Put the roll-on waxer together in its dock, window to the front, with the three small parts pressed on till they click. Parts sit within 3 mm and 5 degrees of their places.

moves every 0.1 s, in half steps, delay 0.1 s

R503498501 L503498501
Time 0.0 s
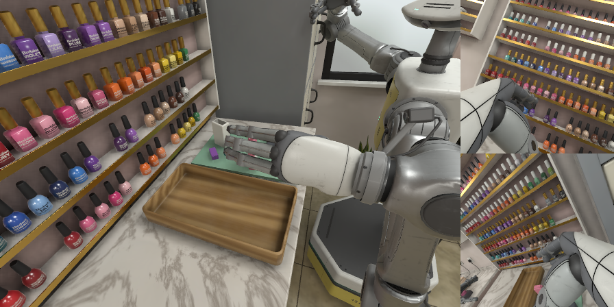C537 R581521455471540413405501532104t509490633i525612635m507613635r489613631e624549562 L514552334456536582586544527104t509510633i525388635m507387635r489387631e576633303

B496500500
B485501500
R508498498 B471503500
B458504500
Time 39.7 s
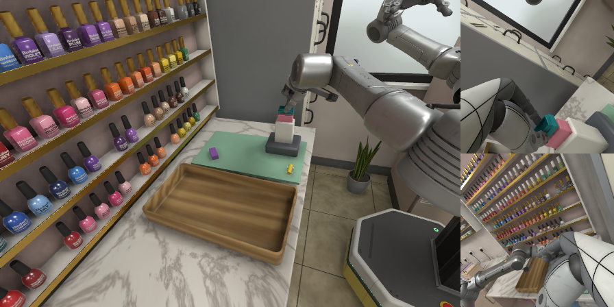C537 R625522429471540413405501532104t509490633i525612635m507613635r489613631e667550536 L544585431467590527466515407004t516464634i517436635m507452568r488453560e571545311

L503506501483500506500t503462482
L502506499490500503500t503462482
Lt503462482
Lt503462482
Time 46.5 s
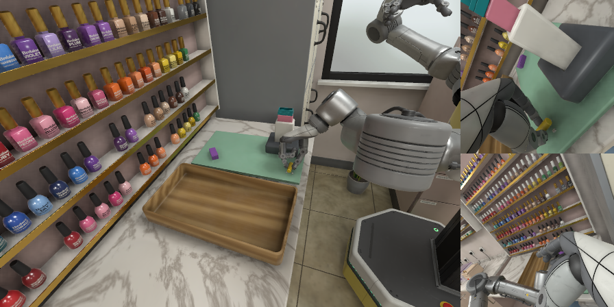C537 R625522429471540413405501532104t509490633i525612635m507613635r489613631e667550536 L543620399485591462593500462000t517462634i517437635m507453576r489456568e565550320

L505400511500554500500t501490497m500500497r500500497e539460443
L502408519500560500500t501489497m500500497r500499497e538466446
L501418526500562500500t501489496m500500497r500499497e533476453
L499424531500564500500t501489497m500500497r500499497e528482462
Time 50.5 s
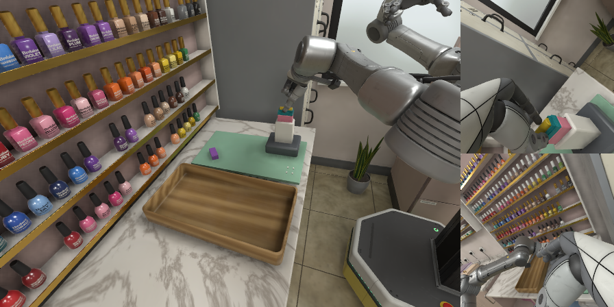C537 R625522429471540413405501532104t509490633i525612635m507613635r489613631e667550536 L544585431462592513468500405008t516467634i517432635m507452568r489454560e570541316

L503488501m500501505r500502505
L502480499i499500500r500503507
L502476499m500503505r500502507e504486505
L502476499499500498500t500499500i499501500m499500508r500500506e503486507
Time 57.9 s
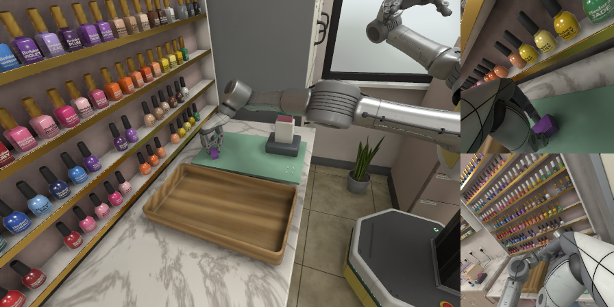C537 R625522429471540413405501532104t509490633i525612635m507613635r489613631e668549536 L476621427502598479596504529007t516466634i516432635m507453574r489457566e560558377

L561432502500542500500t505463483m500500497r500499497
L569430500500554500500t505463483m500500497r500499497e504430407
L567438501501558497500t505463483m500500497e509442413
L562446504501560497500t505463483m500500497r500499498
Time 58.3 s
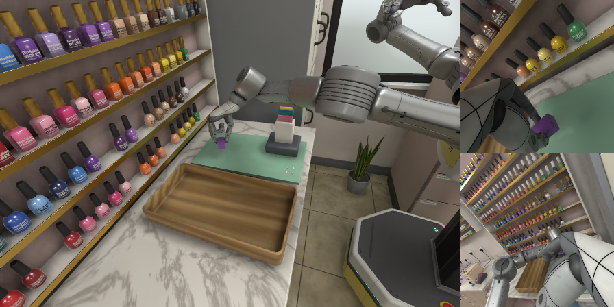C537 R625522429471540413405501532104t509490633i525612635m507613635r489613631e668549536 L488608428494598479600505498008t516466634i516432635m507452571r489455562e561544358

L557450504501562497500t505463483m500499498
L555452500499562498500t505463483r500498499
L555454500499562498500t505463483
L554456501502562499500t505463483e515482439
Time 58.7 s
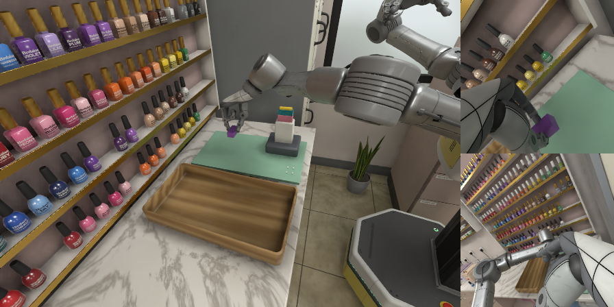C537 R625522429471540413405501532104t509490633i525612635m507613635r489613631e668550536 L499598429486598483589504455008t516466634i516432635m508452568r489454560e564538341

L554458501502562499500t505463483
L554458501501562497500t505463483
L554458501501562497500t505463483
L554458501499562498500t505463483
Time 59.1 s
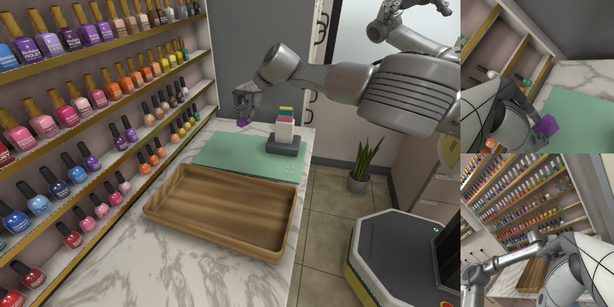C537 R625522429471540413405501532104t509490633i525612635m507613635r489613631e668550536 L509591430481598490565504424008t516466634i516432635m508452568r489453560e567536332

L554458501499562498500t505463483
L556458502501562497500t504463483
L561456502501562497500t504463483
L565456502500560500500t504463483e504498494
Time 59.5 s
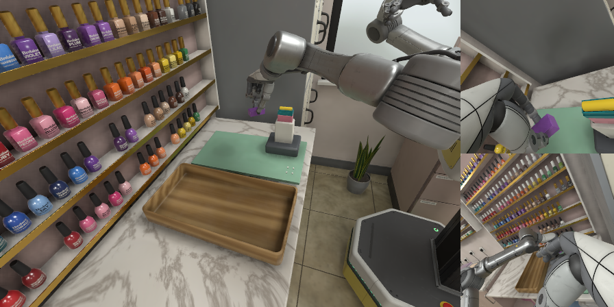C537 R625522429471540413405501532104t509490633i525612635m507613635r489613631e667550536 L520582430479598499525504403008t516466634i516432635m508452568r489453560e570535325

L568456503500560500500t504463483e500498500
L571464504501554497500t504463483e497502504
L566478504500544496500t504463483
L546498503499530498500t504463483
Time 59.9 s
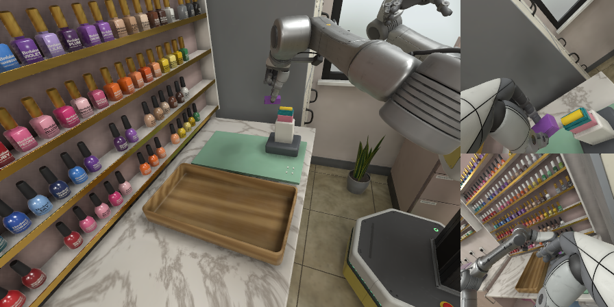C537 R625522429471540413405501532104t509490633i525612635m507613635r489613631e667550536 L536573432480598509480504402008t516466634i516432635m508452568r489453560e570535323

L521512501499518498500t504463483
L506514499t504463483
Lt504463483
Lt504463483
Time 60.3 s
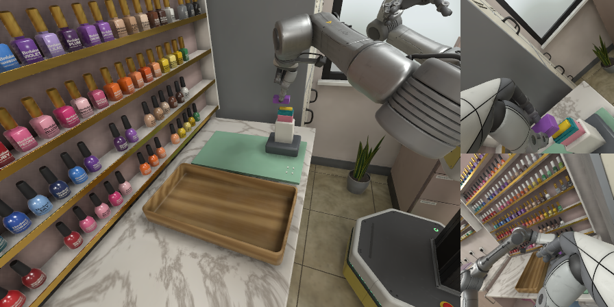C537 R625522429471540413405501532104t509490633i525612635m507613635r489613631e667550536 L540575432482598510469504405008t516466634i516432635m508452568r489453560e570537323

Lt504463483
L502498499502502499500t504463483
L505502496508502494500t504463483
L508506489514502489500t504463483
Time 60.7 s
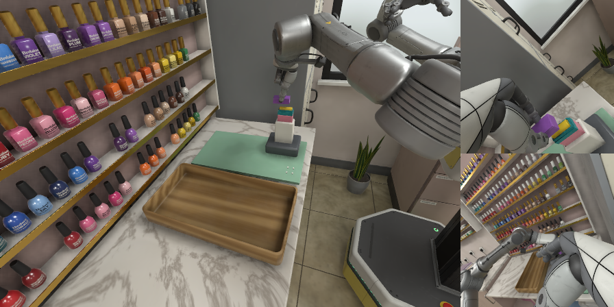C537 R625522429471540413405501532104t509490633i525612635m507613635r489613631e668549536 L540575432483598512468506405008t516466634i516432635m508452568r489453560e569538322

L509508487517504485500t504463483
L509508487517504485500t504463483
L506510490517504485500t504463483
L505512493517504485500t504463483
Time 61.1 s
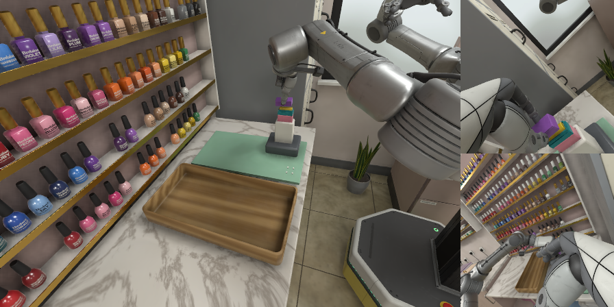C537 R625522429471540413405501532104t509490633i525612635m507613635r489613631e668550536 L542577430493597524467520408008t516466634i516432635m508452568r489453560e569543316

L502514495511502490500t504463483
L500516496t504463483
L503510501t504463483
L507502505t504463483
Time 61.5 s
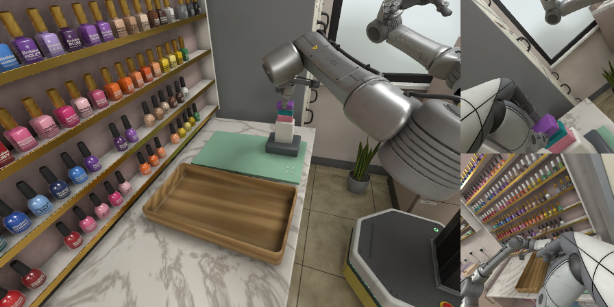C537 R625522429471540413405501532104t509490633i525612635m507613635r489613631e668550536 L542581429499595530468528410008t516466634i516432635m508452568r489453560e569547314

L512500506t504463483
L513498505501500502500t504463483
L512500501505498511500t504463483e508490489
L511502499505496520500t504463483
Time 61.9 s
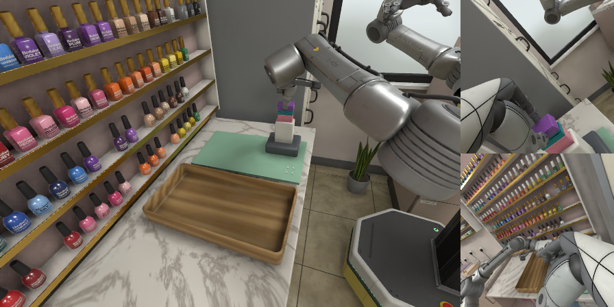C537 R625522429471540413405501532104t509490633i525612635m507613635r489613631e667549536 L544581430498595531467528410008t516466634i516432635m508452568r489453560e570546313

L511502504492496521500t504463483
L507500510476498516500t504463483
L503502512468498513500t504463483
L502504508472498511500t504463483
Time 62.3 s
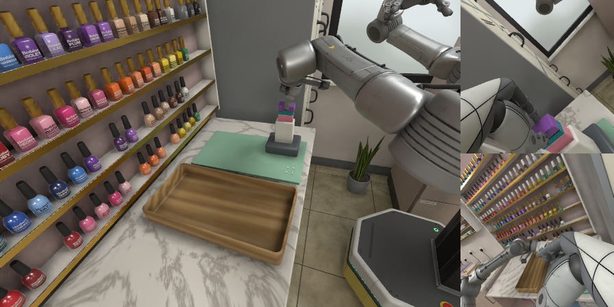C537 R625522429471540413405501532104t509490633i525612635m507613635r489613631e667549536 L544582431485596522466515407008t516466634i516432635m508452568r489453560e570540317

L502502504484500508500t504463483
L502498499t504463483
Lt504463483
Lt504463483
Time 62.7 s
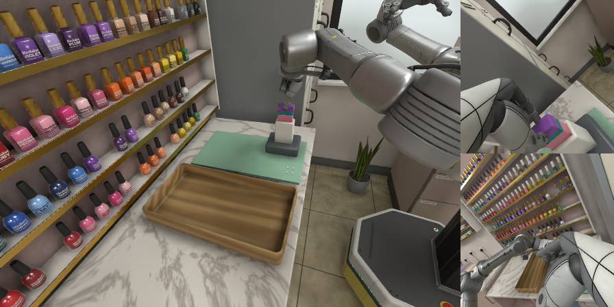C537 R625522429471540413405501532104t509490633i525612635m507613635r489613631e667549536 L544582431480597512466504406008t516466634i516432635m508452568r489453560e570539320

Lt504463483
L503500501t504463483
L503506501t504463483
L502512499t504463483
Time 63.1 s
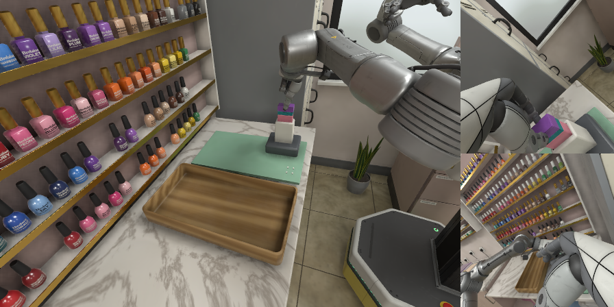C537 R625522429471540413405501532104t509490633i525612635m507613635r489613631e668549536 L544583431480597512466505406008t516466634i516432635m508452568r489453560e570539320

L500518500t504463483
L498524501497500499500t504463483
L497528499t504463483
L497530499t505462483
